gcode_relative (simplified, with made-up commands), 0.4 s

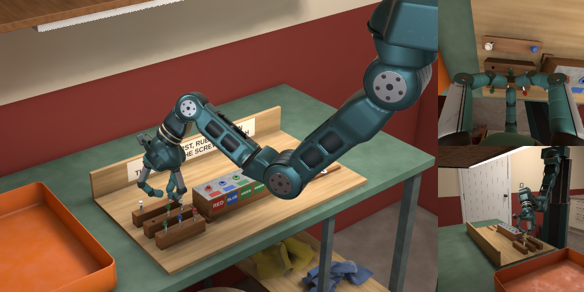R 580 41 104, 0 0 -100, -77 -64 0, 16, tips 0 -17 136, 14 8 137, -14 8 136. Base. Camera -156 1149 987, 41 -77 -49, -88 -47 -1

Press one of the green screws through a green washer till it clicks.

G91 G1 X0.2 Y0.6 Z-21.1 A0.0 B0.0 C0.0 S15.8
